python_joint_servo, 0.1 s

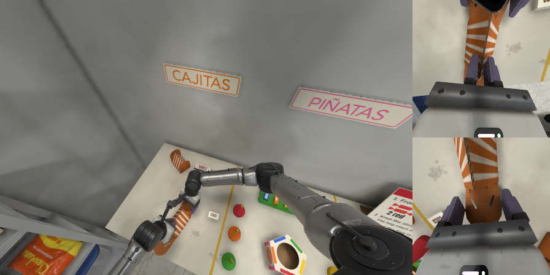R joints 37 33 -68 84 71 -64 -66, 455 -126 58, -11 40 -91, 96 27 0, 75. L joints 41 23 -80 95 47 -58 -5, 425 -15 91, 11 -41 -91, -97 -26 0, 16. Torso joints 496. Base. Camera 219 -50 861, 49 -42 -76, -65 -76 0
right.servo_j([0.649, 0.567, -1.194, 1.460, 1.244, -1.111, -1.145])
right.gripper.move(0.075)
left.servo_j([0.721, 0.398, -1.403, 1.655, 0.816, -1.017, -0.085])
left.gripper.move(0.016)
torso.move(0.496)
base.move(0.000, 0.000, 0.000)

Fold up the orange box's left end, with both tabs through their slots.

right.servo_j([0.655, 0.557, -1.199, 1.507, 1.222, -1.129, -1.088])
right.gripper.move(0.072)
left.servo_j([0.720, 0.398, -1.402, 1.654, 0.815, -1.016, -0.083])
left.gripper.move(0.011)
